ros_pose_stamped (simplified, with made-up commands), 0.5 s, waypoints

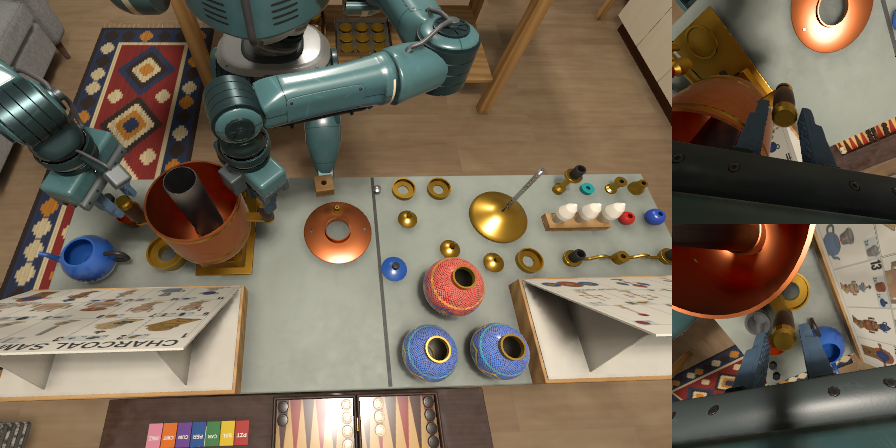R 469 -212 237, 0 1 -100, 96 -27 0, 32. L 469 24 237, 1 0 -100, 73 69 1, 32. Base. Camera 777 130 770, -43 4 -90, 3 100 2
right_pose: {position: {x: 0.4694, y: -0.2124, z: 0.2373}, orientation: {x: -0.796, y: -0.605, z: -0.001, w: 0.003}}
right_gripper: {position: 0.0325}
left_pose: {position: {x: 0.4688, y: 0.0243, z: 0.2371}, orientation: {x: 0.395, y: 0.919, z: 0.002, w: 0.004}}
left_gripper: {position: 0.0321}
base: {forward: 0.0000, left: 0.0000, turn_left: 0.000}

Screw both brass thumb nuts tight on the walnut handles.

right_pose: {position: {x: 0.4695, y: -0.2121, z: 0.2374}, orientation: {x: -0.608, y: -0.794, z: 0.000, w: 0.003}}
left_pose: {position: {x: 0.4688, y: 0.0245, z: 0.2368}, orientation: {x: 0.136, y: 0.991, z: 0.005, w: 0.003}}
base: {forward: 0.0001, left: 0.0000, turn_left: 0.000}
